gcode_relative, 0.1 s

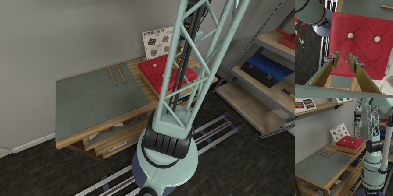R 166 -481 199, 1 1 -100, 87 -50 1, 40. Base. Head -58 54. Camera 19 147 687, 31 -50 -81, -85 -53 0

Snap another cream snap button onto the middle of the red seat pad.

G91 G1 X-16.3 Y-17.7 Z-2.5 A0.0 B0.0 C-0.1 S39.9
